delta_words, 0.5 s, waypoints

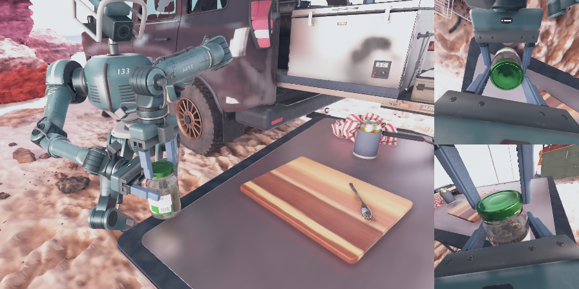R -149 366 559, 92 20 -32, -33 0 -94, 80. L -152 308 560, 0 100 0, 54 0 84, 68. Camera 464, -2 41 91, 100 4 0

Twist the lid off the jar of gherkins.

R right 1 near 1 tipaway 1 close 10 L left 2 up 4 away 2 ccw 57 close 10
